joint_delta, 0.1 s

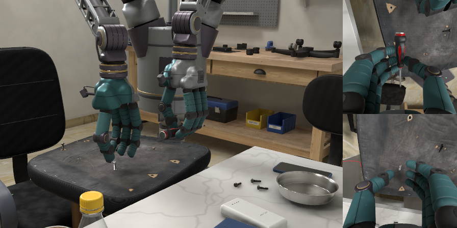R joints 23 73 30 65 -61 57 -125, 837 -246 31, 0 1 -100, -88 48 0, 39, tips 0 -35 232, 37 32 235, 0 32 234, -37 32 235. L joints -14 65 -2 86 150 -33 -96, 740 -33 72, 5 -4 -100, -71 -71 -1, 17, tips 0 25 231, 37 -25 234, 0 -20 234, -37 -14 234. Torso joints 175. Camera 2074 -178 461, -97 8 -25, 8 100 1

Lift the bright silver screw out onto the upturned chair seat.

R501503499498500498498492t500505500i500495500m500496500r500496500 L500499500500500500500486t500486495i500507498m500507498r500506497
